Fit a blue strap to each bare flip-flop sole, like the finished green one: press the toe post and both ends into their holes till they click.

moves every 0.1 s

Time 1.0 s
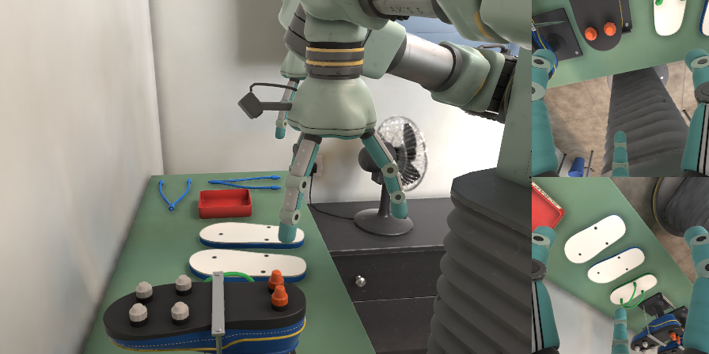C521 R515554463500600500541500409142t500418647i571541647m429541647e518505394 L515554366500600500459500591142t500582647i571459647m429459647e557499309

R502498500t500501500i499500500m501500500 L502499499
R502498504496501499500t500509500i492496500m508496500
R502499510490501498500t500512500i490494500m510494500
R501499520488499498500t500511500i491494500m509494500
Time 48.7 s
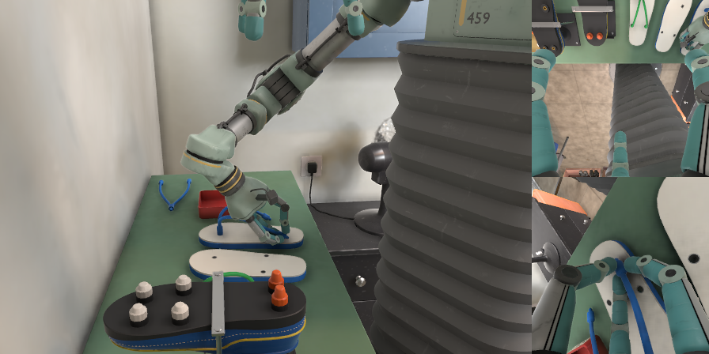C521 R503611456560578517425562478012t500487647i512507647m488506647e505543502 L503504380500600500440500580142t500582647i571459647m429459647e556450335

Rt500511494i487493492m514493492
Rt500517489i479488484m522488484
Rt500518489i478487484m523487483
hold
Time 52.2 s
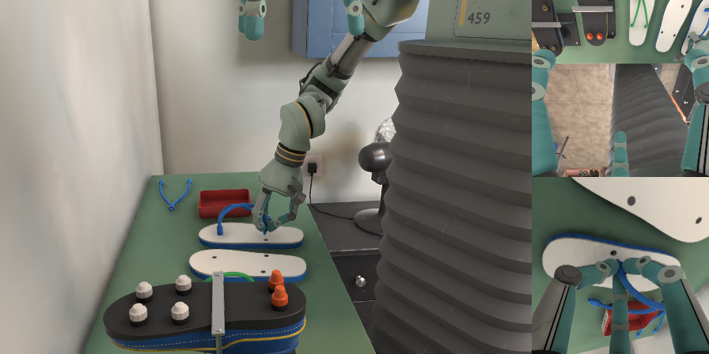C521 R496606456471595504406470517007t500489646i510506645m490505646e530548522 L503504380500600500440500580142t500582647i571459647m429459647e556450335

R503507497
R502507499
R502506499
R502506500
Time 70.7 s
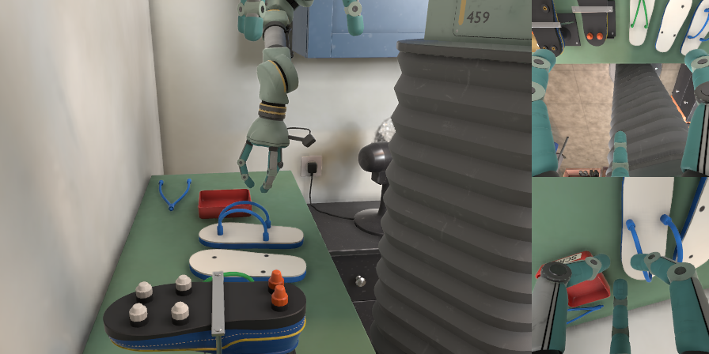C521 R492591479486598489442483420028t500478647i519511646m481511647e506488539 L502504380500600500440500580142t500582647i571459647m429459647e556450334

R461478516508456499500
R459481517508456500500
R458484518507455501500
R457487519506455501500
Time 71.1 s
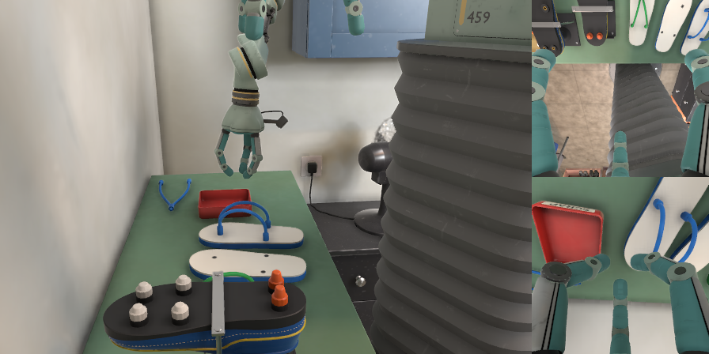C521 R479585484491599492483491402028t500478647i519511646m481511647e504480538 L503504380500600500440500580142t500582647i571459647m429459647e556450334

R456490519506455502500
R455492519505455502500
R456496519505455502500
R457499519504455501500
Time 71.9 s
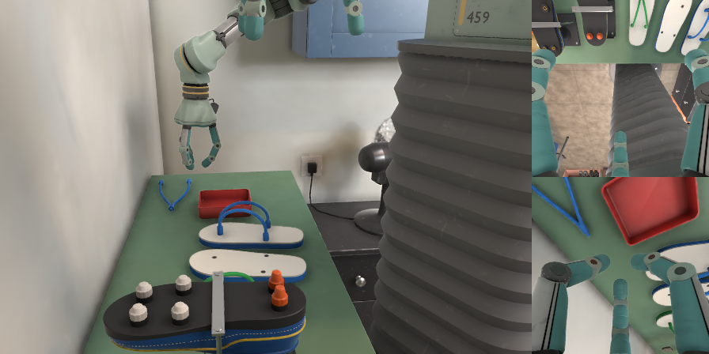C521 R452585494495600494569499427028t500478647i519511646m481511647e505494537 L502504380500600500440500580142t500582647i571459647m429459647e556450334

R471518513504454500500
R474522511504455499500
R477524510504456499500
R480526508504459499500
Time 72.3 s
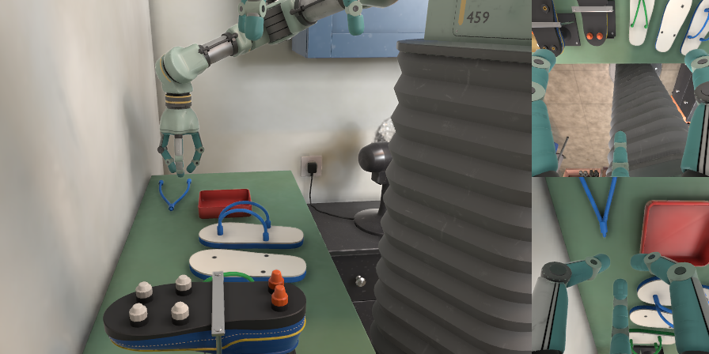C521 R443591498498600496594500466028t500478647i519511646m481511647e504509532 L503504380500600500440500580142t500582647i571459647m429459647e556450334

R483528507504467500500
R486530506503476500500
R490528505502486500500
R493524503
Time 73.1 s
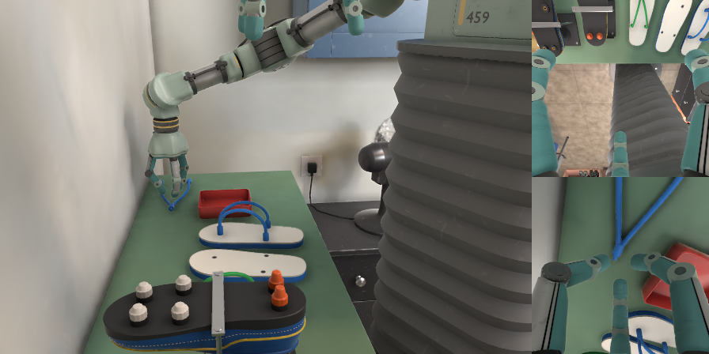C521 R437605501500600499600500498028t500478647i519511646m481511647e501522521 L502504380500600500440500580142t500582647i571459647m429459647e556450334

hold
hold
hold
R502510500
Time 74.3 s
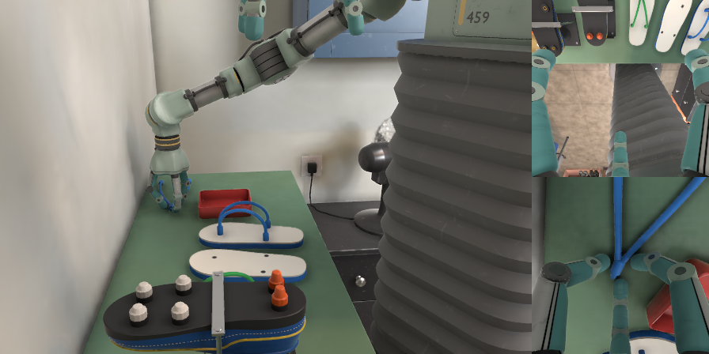C521 R436615501500600499600500498028t500478647i519511646m481511647e501529515 L503504380500600500440500580142t500582647i571459647m429459647e556450334

Rt500504500i497498500m503498500
Rt500505500i496498500m504498500
Rt500505500i496498500m504498500
Rt500505500i496498500m504497500
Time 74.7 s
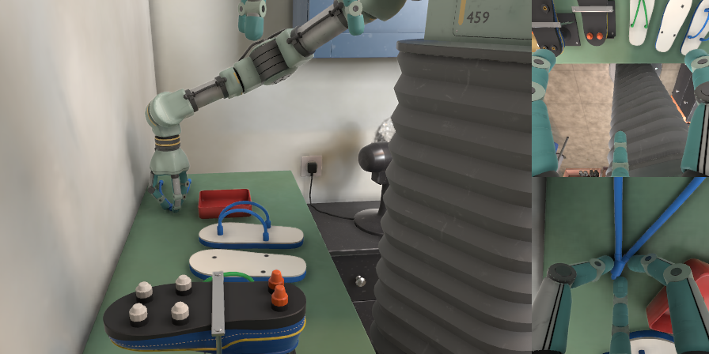C521 R436616501500600500600500498020t500483647i516509646m484509647e501529515 L502504380500600500440500580142t500582647i571459647m429459647e556450334

Rt500505500i496498500m504497500
Rt500500499i496497500m500499500
Ri496497500
Rt500499499i495497499
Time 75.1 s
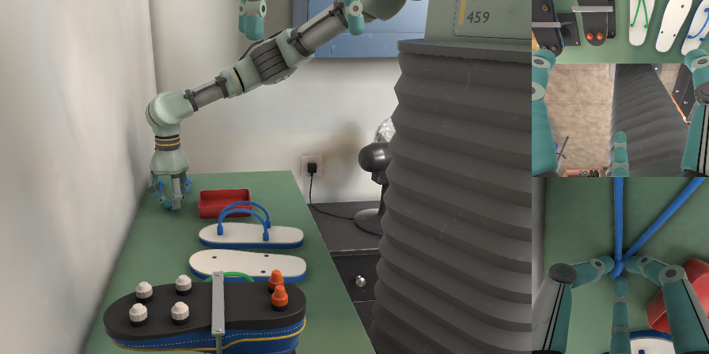C521 R436615501500600500600500498017t500483647i513508647m485509647e501529515 L503504380500600500440500580142t500582647i571459647m429459647e556450334

Rt500504499i496498498m505497498
Rt500510497i490494494m512493494
Rt500515493i484490489m518490489
Rt500515492i483489488m518490489
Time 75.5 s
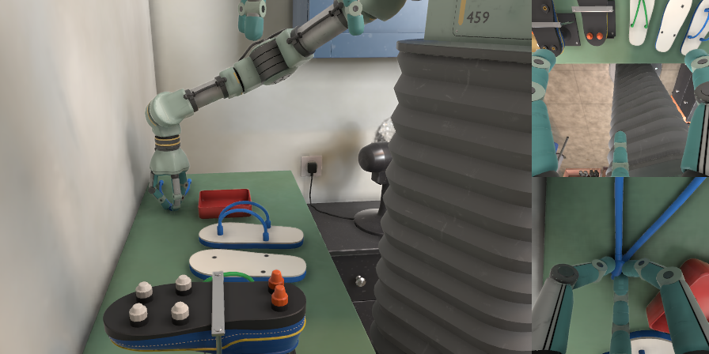C521 R436615501500600500600500498009t500485646i508506645m489507645e501529515 L502504380500600500440500580142t500582647i571459647m429459647e556450334

Rt500510495i491493494m510493494
R502499500
hold
R502500500i493493495
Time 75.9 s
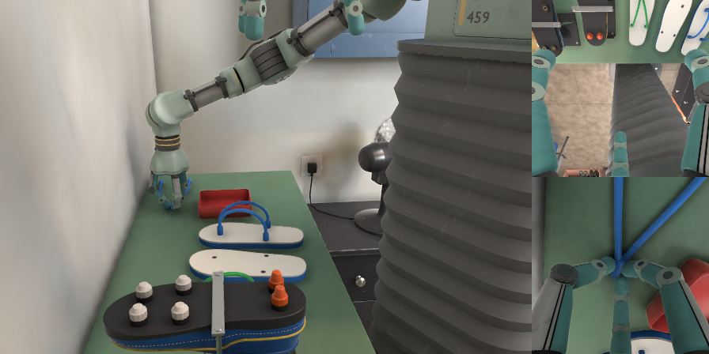C521 R436616501500600500600500498008t500485646i507506644m490507645e501529515 L503504380500600500440500580142t500582647i571459647m429459647e556450334

R502501500
hold
Rt500512494i491492493m511491493
Rt500513494i489491493m513490492
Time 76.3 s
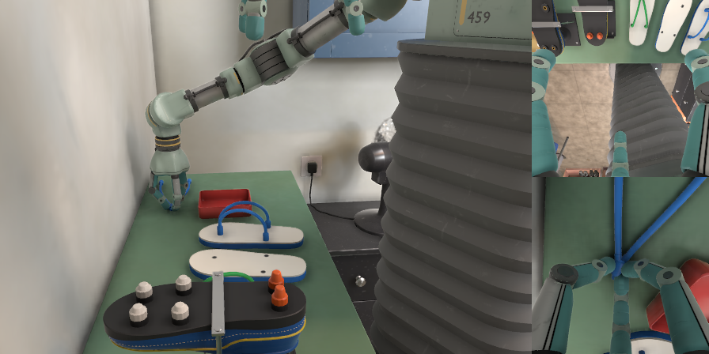C521 R436616501500600500600500498008t500485646i506506644m490507645e501529515 L503504380500600500440500580142t500582647i571459647m429459647e556450334

Rt500515492i488490491m514489490
hold
hold
R502496500t500514493
R502490500
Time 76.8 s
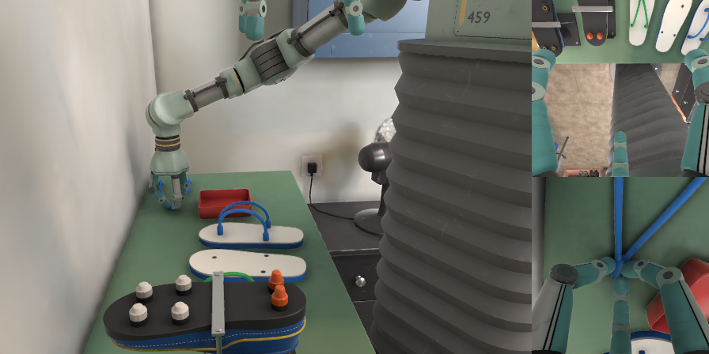C521 R437616501500600500600500498008t500485646i506506644m490507645e501529515 L503504380500600500440500580142t500582647i571459647m429459647e556450334

R502476500
R502460499t500510496i494493496m508492495
R504440498t500510495
R505425496
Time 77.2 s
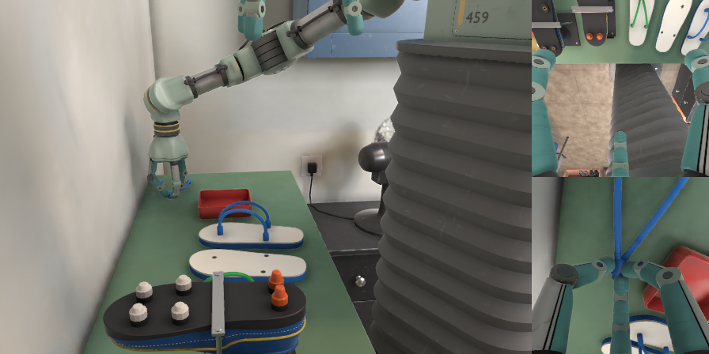C521 R437607501500600500600500498008t500485646i506506644m491507645e501524520 L502504380500600500440500580142t500582647i571459647m429459647e556450334

R508414492t500512494i493492494m509492494
R510409488t500513493i491491493m510491493
R514408482t500515493i489490492m512490492
R517409477500502499500t500515492i489490491m513489491
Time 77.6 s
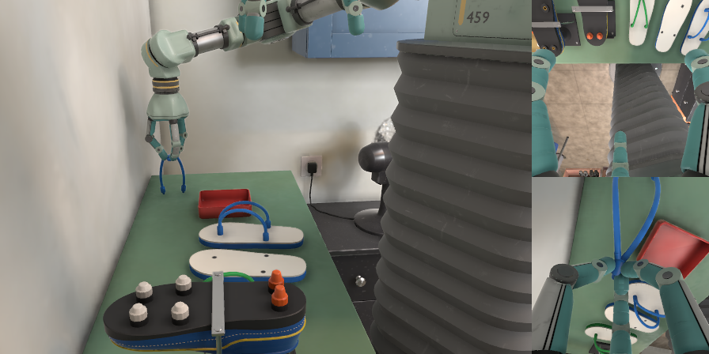C521 R439578497499600500600501498007t500485646i506506644m491507644e501507530 L503504380500600500440500580142t500582647i571459647m429459647e556450334

R520416471500511498500
R523424466499521496500m512489491
R526435461498532495500
R529444456497537495500
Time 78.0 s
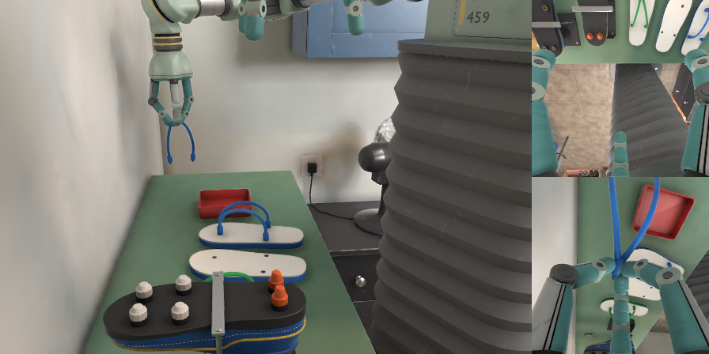C521 R446556487502600499597497477007t500485646i506506644m491506644e500494532 L503504380500600500440500580142t500582647i571459647m429459647e556450334

R533454451497541495500
R536462446496541496500
R539472441495542496500
R541480437494541498500t500513493i492491493m509490494
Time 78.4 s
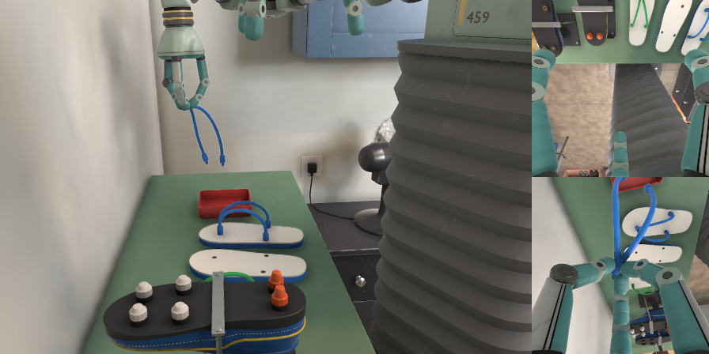C521 R455545473504600494582493444007t500485646i506506644m491506644e498493531 L502504380500600500440500580142t500582647i571459647m429459647e556450334

R543489436494542499500t500515493i490490492m510489493
R543495437493542501500t500513493i492491493m508490494
R541502440493544503500t500511494i495492495m506492495
R538508443493544504500
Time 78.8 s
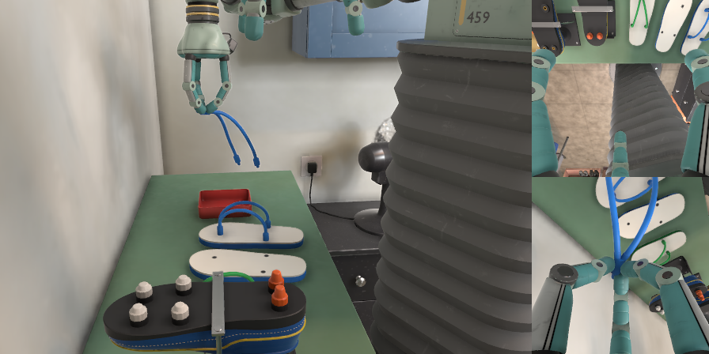C521 R469544452498599486546488412008t500484646i506505644m491506644e494496526 L503504380500600500440500580142t500582647i571459647m429459647e556450334

R535516448494545506500e484529471
R532524454495545508500e484534466
R527531461497545510500e484537461
R522537468498542510500t500513493i493491494m507491494e487538460
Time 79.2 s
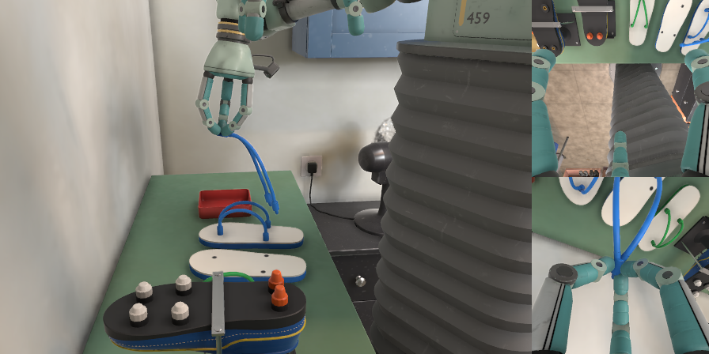C521 R477550439485598485509486401008t500484646i507505644m491506644e490505517 L503504380500600500440500580142t500582647i571459647m429459647e556450334

R517540476499534508500t500515493i491490493m509490494e492537465
R512542484499524506500t500516491i490489491m511489492e500536473
R508538490500514504500t500512494i495492495m505492496
R505531495500507502500
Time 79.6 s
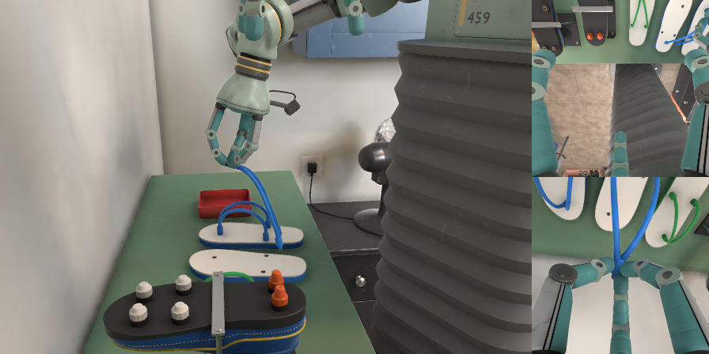C521 R480564433473596491479485403007t500484646i507505644m491506644e488515508 L502504380500600500440500580142t500582647i571459647m429459647e556450335

R503519498
R503510500i495492496
hold
hold
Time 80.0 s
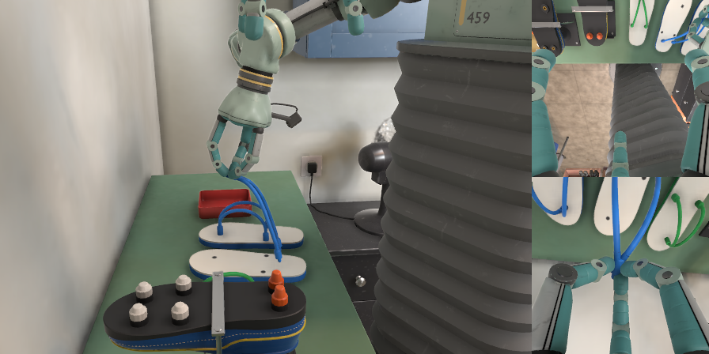C521 R481568433473596491477485404008t500484646i506505644m491506644e490519507 L503504380500600500440500580142t500582647i571459647m429459647e556450335

hold
hold
hold
hold
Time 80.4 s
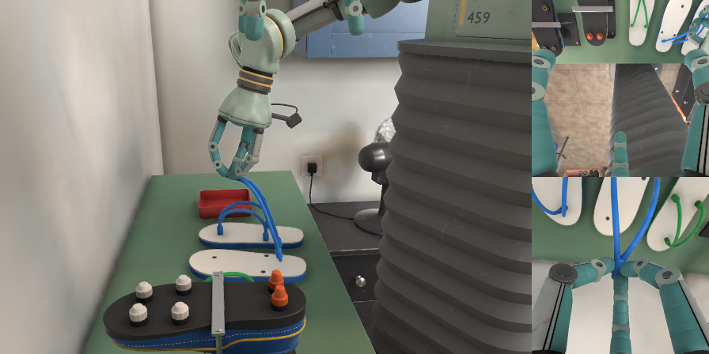C521 R481568433473596491477485404007t500484646i506505644m491506644e490519507 L503504380500600500440500580142t500582647i571459647m429459647e556450335

hold
R492502501
R482508502500501500500
R469516504t500513494m504491497
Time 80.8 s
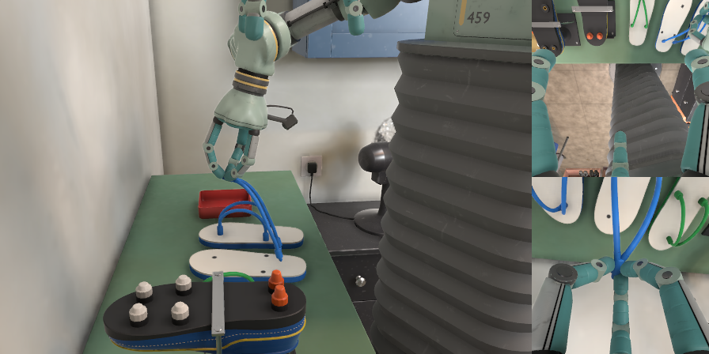C521 R478569433473596492477485404008t500484646i506505644m491506644e490519508 L503504380500600500440500580142t500582647i571459647m429459647e556450335

R461524505
R455534506500501500500
R453541506500501501500
R455550506t500515493i494491494m507490494
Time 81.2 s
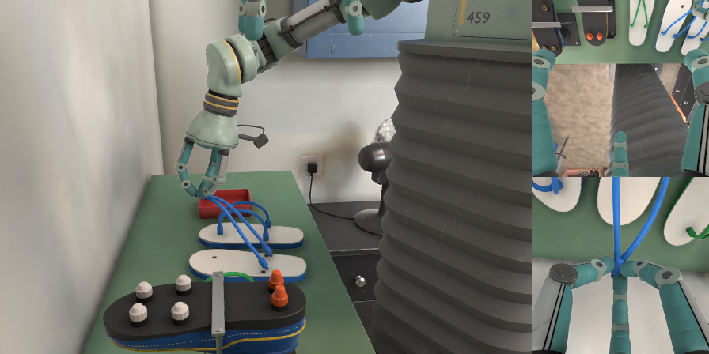C521 R466578434474596492476485404008t500484646i506505644m490506645e492522509 L502504380500600500440500580142t500582647i571459647m429459647e556450335

R459555505t500516492i492490493m509489493
R466558505t500517491i491488491m511488491
R474558504i491488492
R482553503
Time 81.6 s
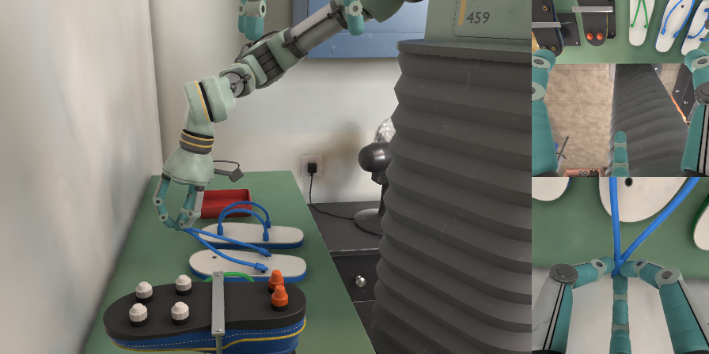C521 R453598436473596492476485404007t500484646i506505644m491505645e495529506 L502504380500600500440500580142t500582647i571459647m429459647e556450334

R489546502m510489492
R495536501
R498525501t500513494i493492494m508492495
R500515501t500504498i498497498m503497498
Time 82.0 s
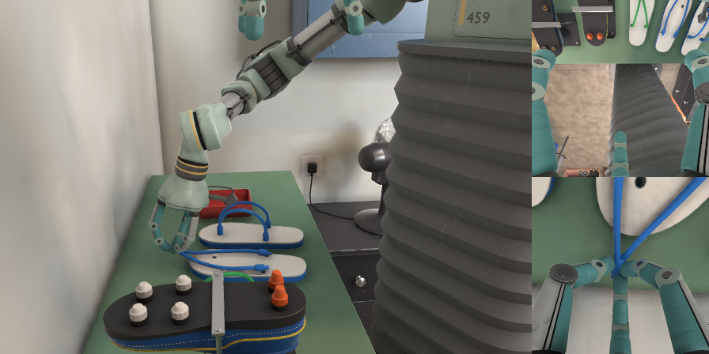C521 R450609436473596492476485404007t500484646i506505644m491506645e498535502 L503504380500600500440500580142t500582647i571459647m429459647e556450334

Rt500499500i501500500m499500500
Rt500498500i502501500m498501500
Rt500497499i503502500m498501499
Rt500498499i503501500m498501499
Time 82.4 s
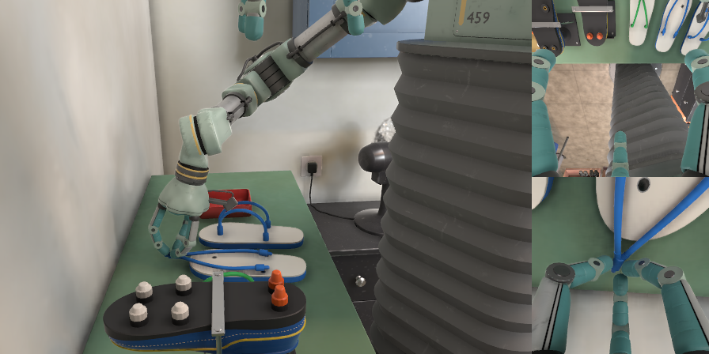C521 R450611436473596492476485404013t500481646i508506644m489507645e498536502 L503504380500600500440500580142t500582647i571459647m429459647e556450334

Rt500499500i506502501m497501500
Ri506502502m496502502
R501497499501499500500i506503502
R501492499503494499500m497502501
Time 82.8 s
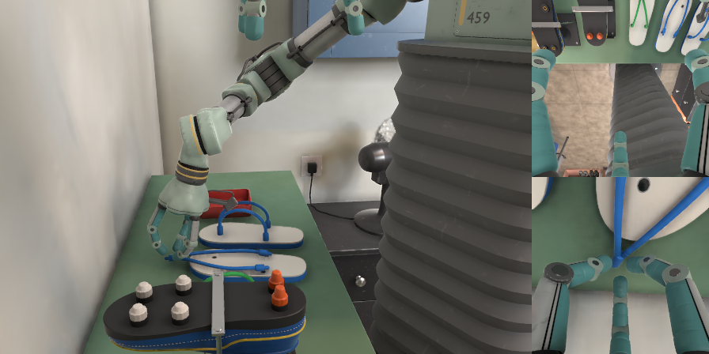C521 R450610436473596492476485404020t500480646i514509646m485509646e498536502 L503504380500600500440500580142t500582647i571459647m429459647e556450335

R502487499506488497500i503501501m498501501
R502486499511479496500
R502489499515471495500
R502492499518466496500
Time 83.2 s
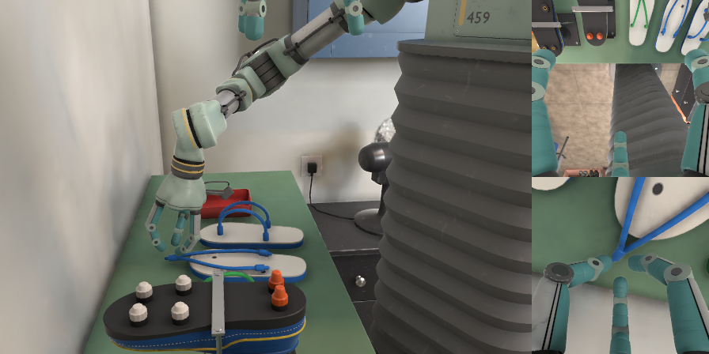C521 R451607436478597497497497400023t500480646i516509647m483510647e495534500 L503504380500600500440500580142t500582647i571459647m429459647e556450335

R502494499520463497500
R502495499521462499500
R502496499522461501500
R503498499522461503500
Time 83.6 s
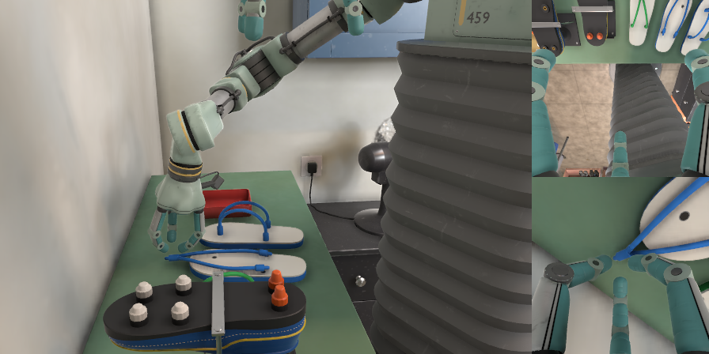C521 R451606436478597508531515406023t500480646i516509647m483510647e492532494 L502504380500600500440500580142t500582647i571459647m429459647e556450335

R504499499521462505500
R504501499520462507500
R504502499519462509500
R504503499519462511500
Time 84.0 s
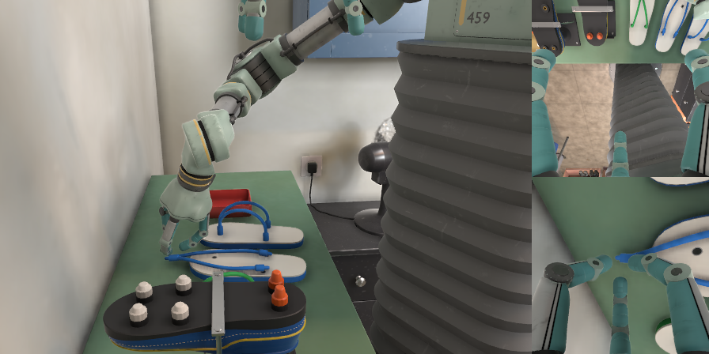C521 R451607436466593518563536431023t500480646i516509647m483510647e491533491 L503504380500600500440500580142t500582647i571459647m429459647e556450335

R504504500518462513500
R505505500516462514500
R505506501514464515500
R504506501511468514500
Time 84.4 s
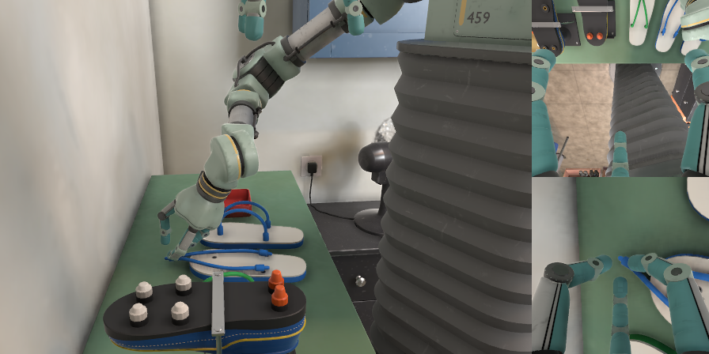C521 R451609437445582515577557472023t500480646i516509647m483510647e493534492 L503504380500600500440500580142t500582647i571459647m429459647e556450335

R504506500508473513500
R503510501505481509500
R503513500
R502511500
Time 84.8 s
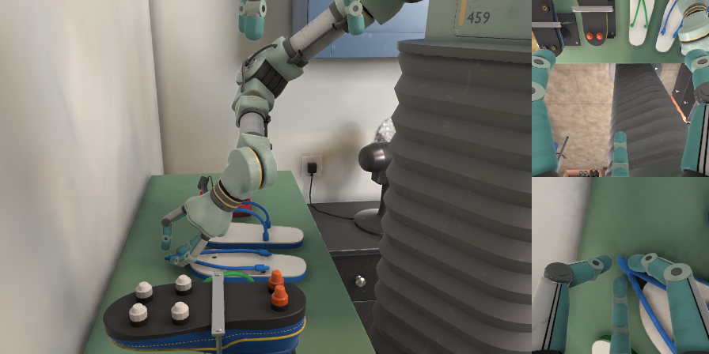C521 R452612437435576507575565491023t500480646i516509647m483510647e495535495 L503504380500600500440500580142t500582647i571459647m429459647e556450335

R502507500500498501500
R502502500
hold
hold
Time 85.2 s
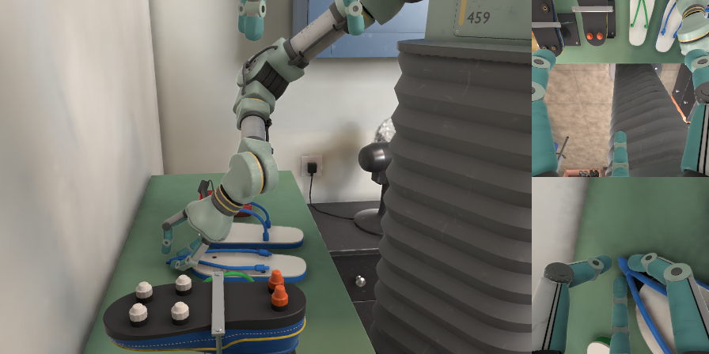C521 R452613436434575506575566492023t500480646i517509647m483510647e495536495 L502504380500600500440500580142t500582647i571459647m429459647e556450335

hold
R503499501500501501500
R504501502500501502500
R506502503500502503500
